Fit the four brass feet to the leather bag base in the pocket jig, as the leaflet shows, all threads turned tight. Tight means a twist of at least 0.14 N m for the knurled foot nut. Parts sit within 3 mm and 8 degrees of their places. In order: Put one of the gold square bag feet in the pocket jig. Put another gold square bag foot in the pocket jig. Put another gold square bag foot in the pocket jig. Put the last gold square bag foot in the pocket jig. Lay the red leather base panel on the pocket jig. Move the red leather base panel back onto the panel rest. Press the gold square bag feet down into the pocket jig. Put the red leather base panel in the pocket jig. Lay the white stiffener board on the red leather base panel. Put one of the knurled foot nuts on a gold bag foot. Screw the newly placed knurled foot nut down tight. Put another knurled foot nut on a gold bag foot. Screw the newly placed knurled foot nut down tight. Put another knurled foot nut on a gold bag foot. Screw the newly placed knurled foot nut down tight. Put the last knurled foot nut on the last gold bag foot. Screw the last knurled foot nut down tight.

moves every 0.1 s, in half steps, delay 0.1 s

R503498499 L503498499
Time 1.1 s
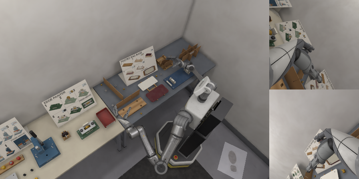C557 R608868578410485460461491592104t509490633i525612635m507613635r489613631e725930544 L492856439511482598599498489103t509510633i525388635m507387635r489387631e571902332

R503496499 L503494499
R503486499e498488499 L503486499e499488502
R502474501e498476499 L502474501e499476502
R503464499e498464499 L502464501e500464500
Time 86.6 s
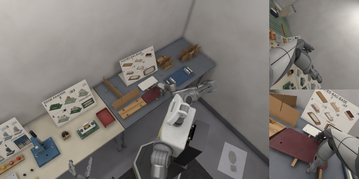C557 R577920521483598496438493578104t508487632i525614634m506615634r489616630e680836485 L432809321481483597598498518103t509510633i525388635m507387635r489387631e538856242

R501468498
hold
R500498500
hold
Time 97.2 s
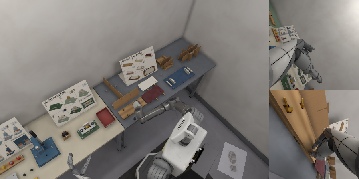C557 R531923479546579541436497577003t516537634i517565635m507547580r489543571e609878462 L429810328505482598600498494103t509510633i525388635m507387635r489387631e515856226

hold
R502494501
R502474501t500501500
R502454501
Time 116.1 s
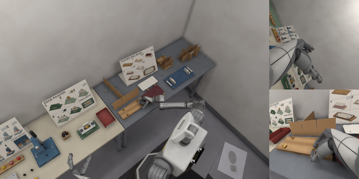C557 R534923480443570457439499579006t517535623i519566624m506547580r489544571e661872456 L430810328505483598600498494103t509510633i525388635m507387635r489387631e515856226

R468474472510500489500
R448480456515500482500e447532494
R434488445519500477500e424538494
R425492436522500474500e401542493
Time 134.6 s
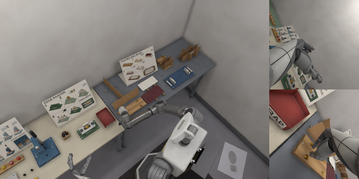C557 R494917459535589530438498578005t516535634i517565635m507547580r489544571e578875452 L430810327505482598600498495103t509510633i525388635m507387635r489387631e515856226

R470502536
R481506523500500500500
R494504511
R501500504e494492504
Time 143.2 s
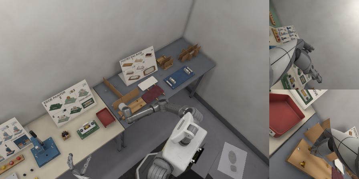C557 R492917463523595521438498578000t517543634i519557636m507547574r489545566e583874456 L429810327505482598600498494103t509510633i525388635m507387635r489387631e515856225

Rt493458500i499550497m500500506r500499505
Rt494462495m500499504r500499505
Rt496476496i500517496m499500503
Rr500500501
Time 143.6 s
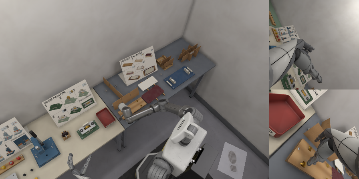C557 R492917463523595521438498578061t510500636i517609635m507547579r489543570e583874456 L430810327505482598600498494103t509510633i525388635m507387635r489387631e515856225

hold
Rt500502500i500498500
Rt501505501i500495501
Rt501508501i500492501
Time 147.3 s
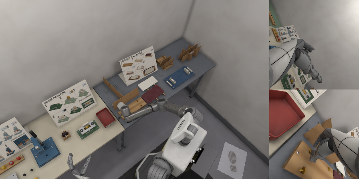C557 R490919467523595521438498578005t517536622i518566624m507547580r489543571e581873456 L429810327505482598600498494103t509510633i525388635m507387635r489387631e515856225

hold
R504510501
R504520501
R504522501
R502516501
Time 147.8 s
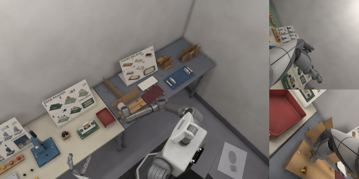C557 R490922467524595520438498578005t517536622i518566624m507547580r489543571e581873456 L429810327505482598600498494103t509510633i525388635m507387635r489387631e515856226

R502512501
R503508499
hold
hold
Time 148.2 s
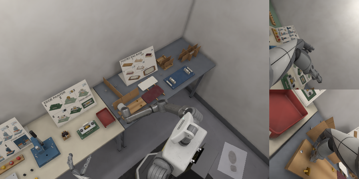C557 R490925467523595521438498578005t517536622i518566623m507547580r489543571e581874455 L429810327505482598600498494103t509510633i525388635m507387635r489387631e515856225

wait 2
Rt500503500i500497500
Rt501504500i501495500
Rt501504500
R502500501t501504500i501495500
Rt500504500i500495500
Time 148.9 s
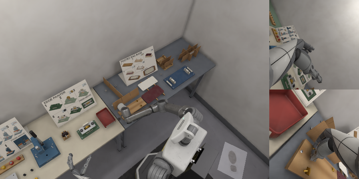C557 R490925467523595521438498578000t518539622i519563624m507547580r489543571e581874455 L429810327505482598600498494103t509510633i525388635m507387635r489387631e515856226

Rt501504500
Rt500499500i500495500
Rt500502499i500498499m500500499r500500499
Rt500504499i501497498m500500497r500500497
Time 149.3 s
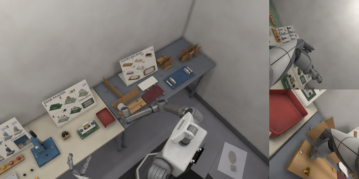C557 R490925467523595521438498578000t518542622i519560624m507547580r489543571e581874455 L429810327505482598600498494103t509510633i525388635m507387635r489387631e515856226

Rt500505498m500500496
Ri500497499r500500497
Rt500504499i500497499m500500497r500500497
Rt500504499m500500497r500500497
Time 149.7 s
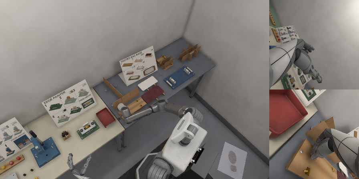C557 R490925467523595521438498578000t518542622i519559623m507547576r489544568e581874455 L429810327505482598600498494103t509510633i525388635m507387635r489387631e515856226

Rt500504499m500500497r500501497
hold
R504498501t500504499m500501498r500501498
R504496501
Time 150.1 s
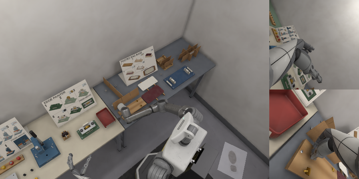C557 R490925467523595521438498578000t518542622i519559623m507547573r489544565e581874455 L429810327505482598600498494103t509510633i525388635m507387635r489387631e515856226

R502494501
hold
hold
hold
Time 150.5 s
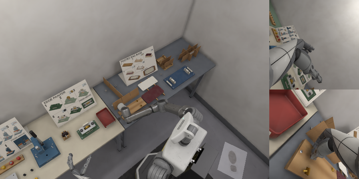C557 R490925467523595521438498578000t518543622i519559624m507548572r489545563e581874455 L429810327505482598600498494103t509510633i525388635m507387635r489387631e515856226

hold
Rt500503499
Rt500501500i500499500
Rt500499500i500501500
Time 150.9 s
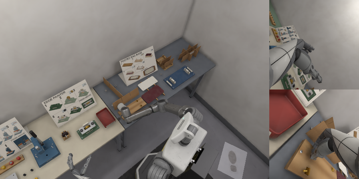C557 R490924467523595521438498578000t518543622i519559624m507548572r489545563e581874455 L429810327505482598600498494103t509510633i525388635m507387635r489387631e515856226

hold
Rt500499500i500501500
Rt500499500i500501500
Rt500497500i500503500
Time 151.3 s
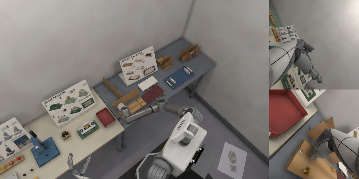C557 R490924467523595521438498578000t518541623i519560624m507548572r489545563e581874455 L429810327505482598600498494103t509510633i525388635m507387635r489387631e515856225

Rt499495500i499505500m500500502r500499502
Ri499504500r500499505
Rm500500502r500499506
Rm500500502r500500505
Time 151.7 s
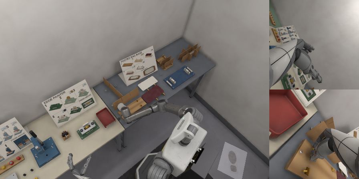C557 R490924467523595521438498578003t517537623i518565624m507548573r489544566e581874455 L429810327505482598600498494103t509510633i525388635m507387635r489387631e515856225

Rm500500502r500500503
Rm500500502
Rm500500502
Rm500500502
R503498499499500502500m500500502
R496500492499498508500m500500502
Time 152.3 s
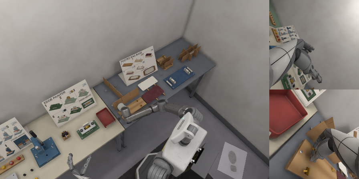C557 R490924467523595521438498578005t517536623i518566624m507548577r489544571e581874455 L429810327505482598600498494103t509510633i525388635m507387635r489387631e515856225

R490500486500498513500m500500502
R494500487500498511500
Rm500500502
hold
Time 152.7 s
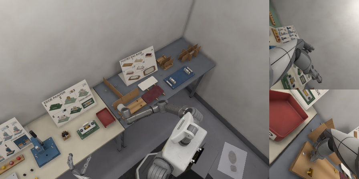C557 R488925465517596521437494578004t517536623i518566624m507548579r489544571e582876454 L429810327505482598600498494103t509510633i525388635m507387635r489387631e515856225

hold
Rt501504500i501496500
Rt501506500i501495500
R502498501i501494500
Rt501506500i500494500
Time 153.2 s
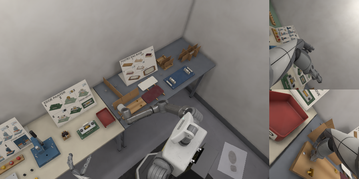C557 R488925465516596521437494577000t518539623i519563624m507547580r489544571e583876454 L429810327505482598600498494103t509510633i525388635m507387635r489387631e515856225

Rt501505500i500495500
Rt500503499i500498499
Rt501505498i501495497m500500497r500500498
Ri501496498r500500497
Rm500500496r500500497
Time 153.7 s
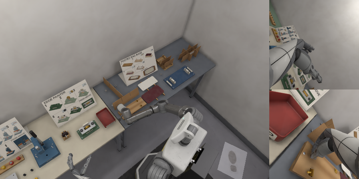C557 R487925465516596521437494577000t519545622i519558624m507548580r489544571e583876454 L429810327505482598600498494103t509510633i525388635m507387635r489387631e515856226

Rm500500497r500500497
Rm500500497r500501498
Rt500502499
Rt499497499i499502499m499499502r500500502
Rt499491500i499508500m499500502r500499504
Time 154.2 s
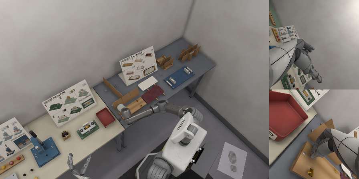C557 R487925465516596521437494577000t519545622i520557624m507548574r489544566e583876454 L429810327505482598600498494103t509510633i525388635m507387635r489387631e515856226

Rt499491500i499509500m500501504r500499505
Rm500500502
Rm500500502
Rm500500502
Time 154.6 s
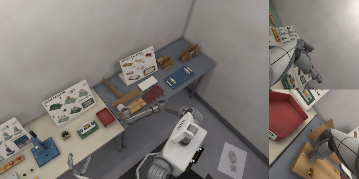C557 R487925465516596521437494577005t517536622i519566624m507547578r489543571e583876454 L429810327505482598600498494103t509510633i525388635m507387635r489387631e515856226

Rm500500502
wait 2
R502486501
R504474501497500503500
R507470505487500512500
R512476508478502522500e543502523
